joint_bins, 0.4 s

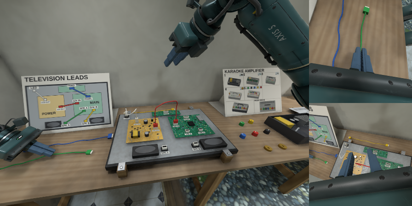R joints 108 41 -61 104 -95 90 38, 490 -121 353, 64 33 -69, 45 -89 0, 33. L joints 58 75 -61 80 -53 87 -92, 431 380 24, -3 -70 -71, -100 5 0, 3. Torso joints 259. Base. Camera 119 -11 411, 86 -11 -51, -13 -99 0

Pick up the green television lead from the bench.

128 128 128 128 128 128 128 76 148 134 142 137 130 146 159 1 128 128 128 128
